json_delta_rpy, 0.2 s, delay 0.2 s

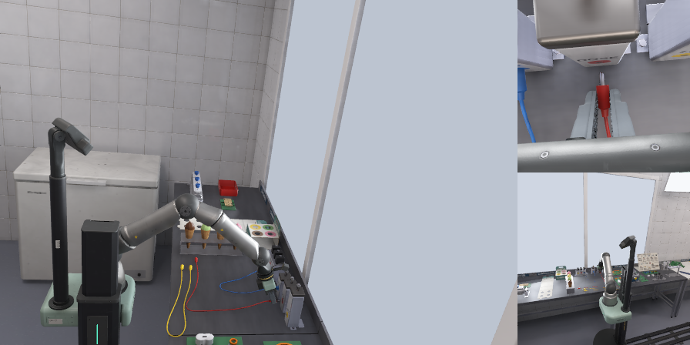R -47 -686 54, 0 -37 -93, -100 0 0, 12. Base. Camera -1538 -220 1188, 92 -20 -35, -16 -98 13

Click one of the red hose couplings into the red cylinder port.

{"arm": {"position": {"x": 1.3, "y": -4.1, "z": 0.1}, "grip": 0.00}}
